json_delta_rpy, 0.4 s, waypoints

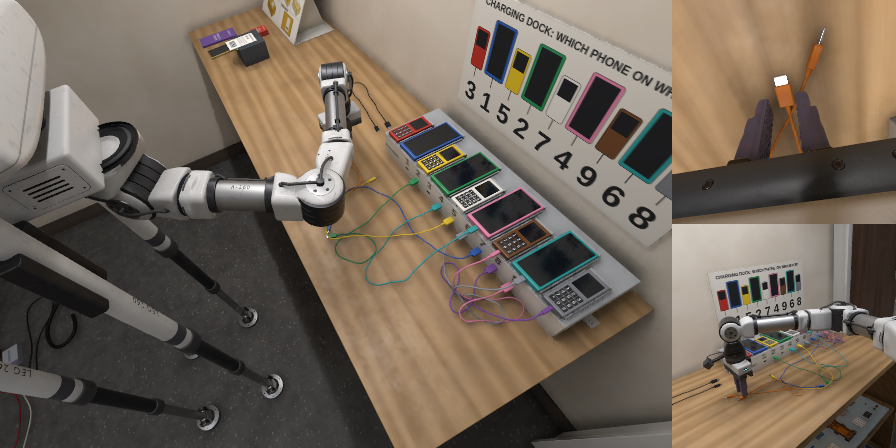R 732 133 33, 0 0 -100, 100 -4 0, 24. Base. Camera 458 -583 737, 15 55 -82, 89 -44 -13

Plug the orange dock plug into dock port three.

{"arm": {"position": {"x": 0.1, "y": -0.2, "z": -17.8}}}
